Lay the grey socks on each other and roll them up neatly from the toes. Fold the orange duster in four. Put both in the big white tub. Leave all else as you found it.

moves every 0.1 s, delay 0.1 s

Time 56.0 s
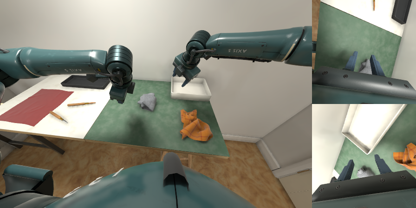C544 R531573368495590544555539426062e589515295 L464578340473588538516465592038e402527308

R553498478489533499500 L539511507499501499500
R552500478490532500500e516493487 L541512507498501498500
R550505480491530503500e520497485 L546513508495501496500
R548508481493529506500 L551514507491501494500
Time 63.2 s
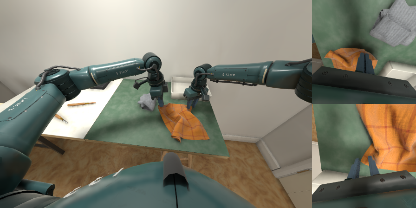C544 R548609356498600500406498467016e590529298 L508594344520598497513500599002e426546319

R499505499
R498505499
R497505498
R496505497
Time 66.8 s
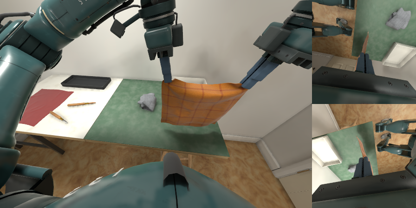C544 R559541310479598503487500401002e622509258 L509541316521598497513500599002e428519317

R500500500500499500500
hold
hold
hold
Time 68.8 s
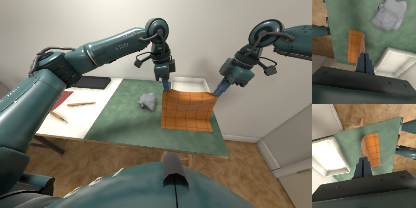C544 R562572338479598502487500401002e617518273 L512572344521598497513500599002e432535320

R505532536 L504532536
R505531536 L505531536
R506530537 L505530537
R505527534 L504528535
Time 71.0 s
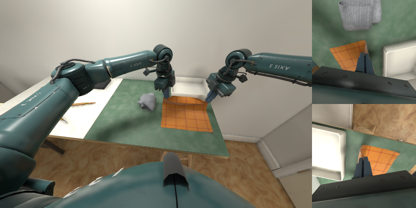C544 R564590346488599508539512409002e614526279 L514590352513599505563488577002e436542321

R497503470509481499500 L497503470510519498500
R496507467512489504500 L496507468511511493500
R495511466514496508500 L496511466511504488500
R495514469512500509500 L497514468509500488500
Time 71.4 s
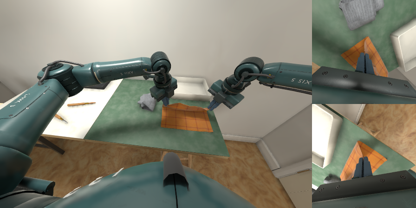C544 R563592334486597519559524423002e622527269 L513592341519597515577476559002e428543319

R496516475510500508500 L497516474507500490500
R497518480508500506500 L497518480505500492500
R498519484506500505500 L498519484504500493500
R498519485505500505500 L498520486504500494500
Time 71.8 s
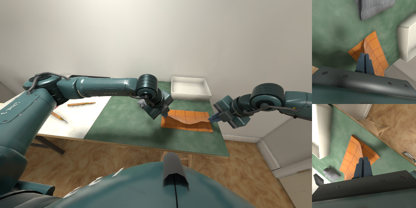C544 R561598323475591534555542428002e630534254 L511598330533591526572458555002e417550316

R498518487505500504500 L498518487504500495500e492511494
R499512491503500503500 L499511491
R500505497501500501500 L500504497
L500501500500500500500
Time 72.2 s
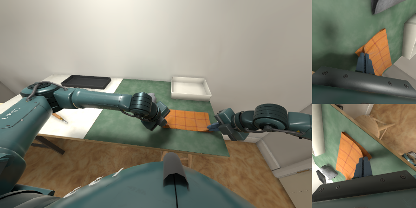C544 R561605318470587540552550431002e632538248 L511605324540587530569450552002e413555313

hold
hold
R500499500
R500499500500500500534 L500500500500500500528
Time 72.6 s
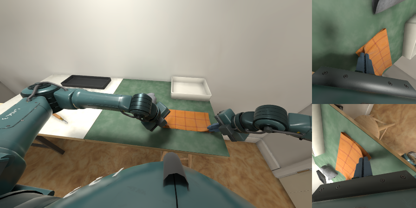C544 R561605318470587540552550431002e632538247 L511605324540587530569450552002e413555313

hold
hold
hold
hold
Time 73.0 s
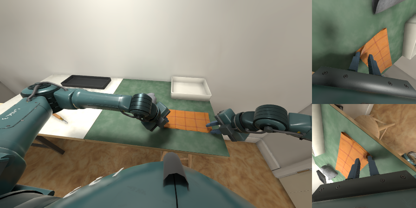C544 R561605318470587540552550431028e632538247 L511605324540587530569450552029e413555313

hold
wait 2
R501500499 L499499500
R505498493 L493498495
R509495487 L487495490
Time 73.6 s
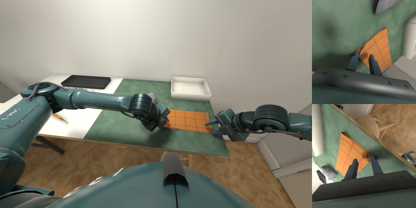C544 R561605317470587540552550431036e632538247 L510605324540587530569450552030e413555313

R511488485 L485488488
R511481486 L485481489
R509474490 L485472491
R506471495499499499500 L482466493
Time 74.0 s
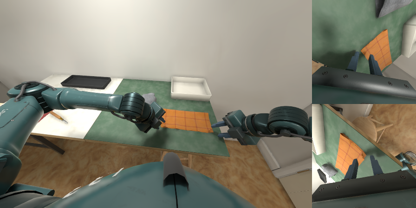C544 R565600312470586540552550431036e634539237 L505600320540587530569450552030e407552311

R503480501498494497500 L473470499
R501492505496488494500 L462479504
R499500509495485492500e496488526 L456485507
R498503511495485492500 L453488508
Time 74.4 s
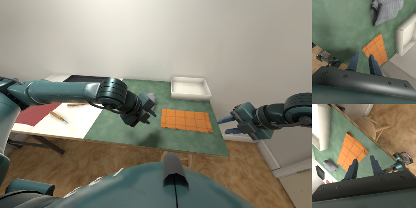C544 R567592312471590533563544436036e633535240 L490587320540587530569450553030e391544300

R499504513495485492500 L452488508
R498505513496485492500 L452488508
R498505514496485491500 L452488509
R499506513495486491500 L451488509
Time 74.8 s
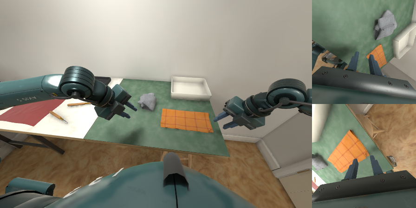C544 R566594317476595521580532450036e630531253 L470582323540587530569450552030e375541281

R499506514495486492500 L451488509
R499505513495485492500 L452488508
R499504514496485492500 L452488509
R499505514496485492500 L451488509
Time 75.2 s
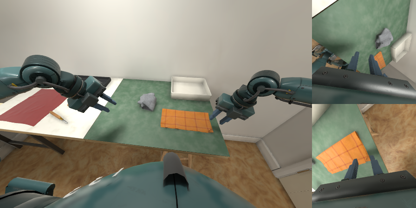C544 R566596323484598509593518467036e625529265 L449577327540587530569450553030e368539262

R499505514495485492500 L451488508
R499505513495486492500 L455489507
R500503508498492495500 L472493505
R500501503500497498500 L490498502
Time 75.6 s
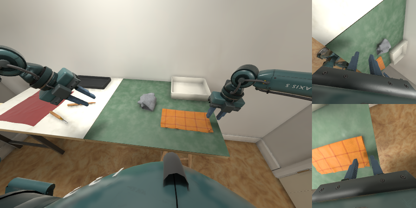C544 R565598329494600501599506487036e619528274 L430572330540587530569450553030e366538252

hold
hold
hold
L500500500501500500500
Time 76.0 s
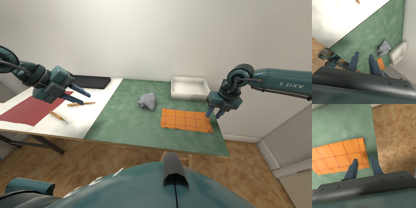C544 R565598329495600501599505488036e618528274 L429572331540587530569450553030e366538252

R500509499500501500500
R500525499500502500500e499507503
R500532499e498511505
R501526500e498508504
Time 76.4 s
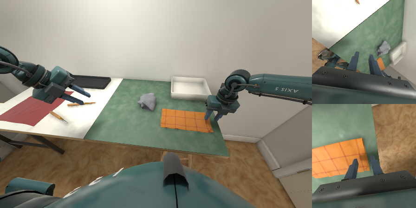C544 R565606329495600501599505486036e618531275 L429572331540586530569450552030e366538252

R500516500e499504502
Re500504501
Le499500501
hold
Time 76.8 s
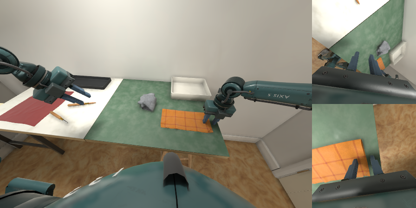C544 R565610329496600501599504486036e618533276 L429572331540586531569450552030e366538252

hold
hold
R498505501500500501464
R497505501
R495505501
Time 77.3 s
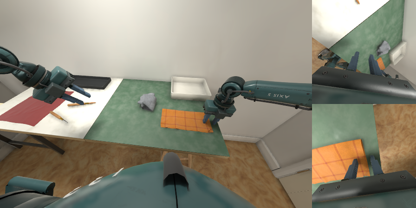C544 R565609329496600501599504486037e618533277 L429572331540586530569450552030e366538252

R495505500
R497505500
R497505500
R496505500
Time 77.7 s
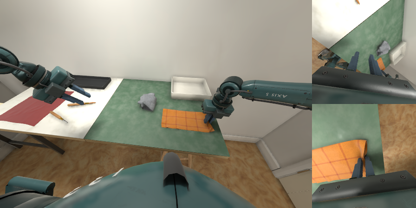C544 R563609329495600501599505486008e617533278 L429572331540586530569450552030e366538252

R496505500
R497505499
hold
hold
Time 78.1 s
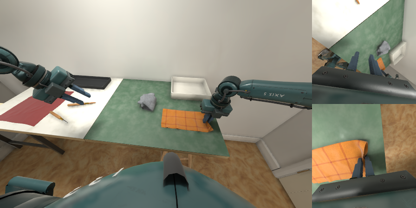C544 R562609330495600501599505486008e616533278 L429572331540586530569450552030e366538252

hold
R492493500499500499500e494493506
R484480501499500497500e488485511
R478471504500500496500
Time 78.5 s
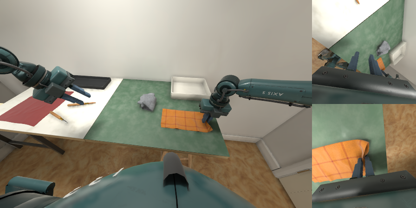C544 R559607329496600501599504486008e615532279 L429572331540586530569450552030e366538252

R476470504499500496500
R470471505499501496500
R462473506499500495500
R458479506499500494500
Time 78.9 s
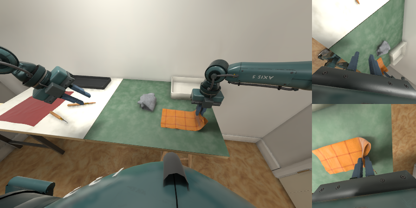C544 R546593332504600499599496486008e603523288 L429572331540586530569450552030e366538252

R457485506499500495500
R458497506500500495500e457493522
R460508506500500495500
R462517506499500495500
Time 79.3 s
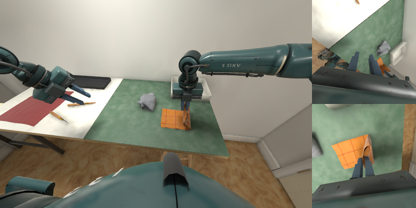C544 R530591334511599499598489486008e590520296 L429572331540586530569450552030e366538252

R466521505499500495500
R472522504500500496500
R479520503500500497500
R482520503500500498500
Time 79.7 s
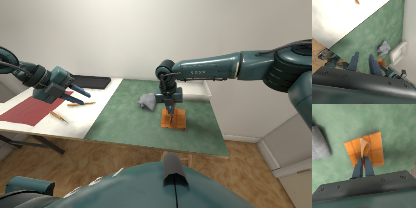C544 R516599336518598497597482486008e572524303 L429572331540586530569450552030e366538252

R484519503500500498500
R490513501
hold
hold
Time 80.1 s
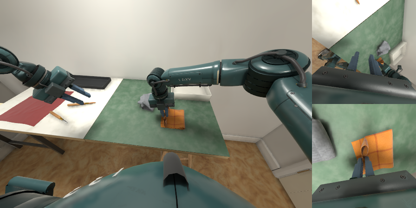C544 R511605336521598497597479486008e564529305 L429572331540586530569450552030e366538252

hold
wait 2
R500500500500500500510
R500500500500500500507
hold
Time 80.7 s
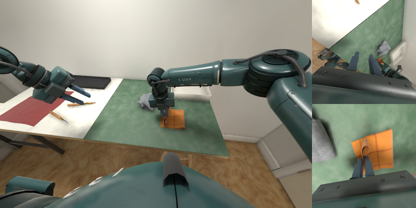C544 R511605336520598497597479486010e564529305 L429572331540586530569450552030e366538252

hold
R499501501
R494501502
R488501502
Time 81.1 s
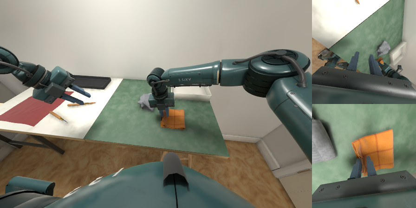C544 R511606337520598497597480486015e564529305 L429572331540586530569450552030e366538252

R484501502
R484499502
R485492502
R487484502
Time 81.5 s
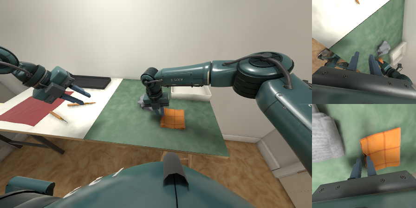C544 R504605338520598497597479486015e557530305 L429572331540586530569450552030e366538252

R489474501
R491470501
R495480501
R498493500
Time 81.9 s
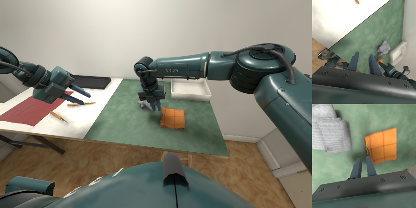C544 R500595338520598497597480486015e554527305 L429572331540586530569450552030e366538252

hold
hold
R517498498501500506531
R533496496502500513500e559491495
R541495495502500517500
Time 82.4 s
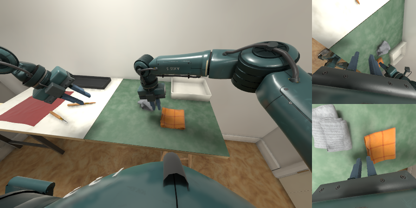C544 R502594338518598498597482486019e559525305 L429572331540586530569450552030e366538252

R540497494502500516500
R540503494501500510500
R542508494501500505500
R541513495
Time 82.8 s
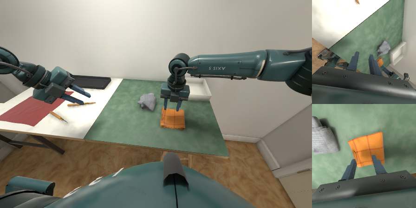C544 R519593336496600501599504485046e586525299 L429572331540586530569450552030e366538252

R539515495
R525510497
R509504499
hold
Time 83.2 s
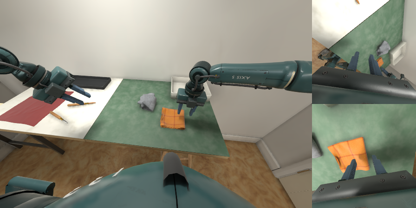C544 R534598334494600501599506485046e599528292 L429572331540586530569450552030e366538252

hold
R499516499
R498531499
R498532499e495514505
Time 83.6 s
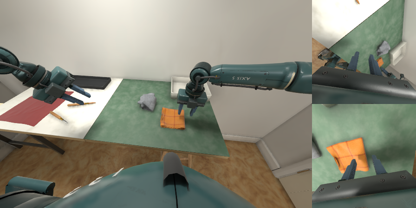C544 R534603333495600501599505485046e598531293 L429572331540586530569450552030e366538252

R499521501e496506503
R500510500500500500500e499504501
Re499503501
hold
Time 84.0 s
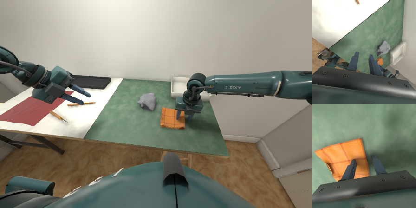C544 R534609334495600501599505485046e598532294 L429572331540586531569450552030e366538252

hold
R499505501500500500460
R497505501500500500460
R496504501500500500460
